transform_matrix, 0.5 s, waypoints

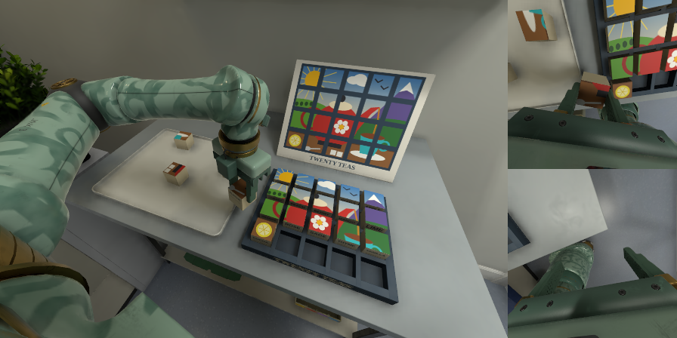R 350 -291 79, 0 0 -100, 0 -100 0, 110. L 417 201 110, 0 1 -100, -23 -97 -1, 44. Base. Head 30 45. Camera 193 41 449, 61 35 -71, 50 -87 0
right matrix: 1.000 0.001 -0.002 0.350 0.001 -1.000 -0.001 -0.291 -0.002 0.001 -1.000 0.079; gripper: 0.110
left matrix: 0.972 -0.234 -0.005 0.417 -0.234 -0.972 0.009 0.201 -0.007 -0.008 -1.000 0.110; gripper: 0.044
base: 0.000 0.000 0.000
head: 0.525 0.785

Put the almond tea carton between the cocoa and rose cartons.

right matrix: 1.000 0.000 -0.001 0.349 0.000 -1.000 0.000 -0.291 -0.001 0.000 -1.000 0.079
left matrix: 0.990 0.142 -0.004 0.399 0.142 -0.990 0.002 0.078 -0.004 -0.002 -1.000 0.105; gripper: 0.040
base: 0.000 0.000 -0.001
